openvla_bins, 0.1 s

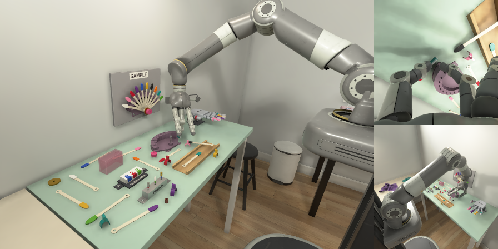R -36 19 969, -1 97 24, 27 23 -93, 18, tips 0 -22 176, 30 124 157, 0 19 178, -30 124 157. Camera 423, 6 -93 -37

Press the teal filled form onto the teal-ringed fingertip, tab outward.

128 131 130 128 128 128 30 128 128 128 128 128 128 128 128 128 128 128 128
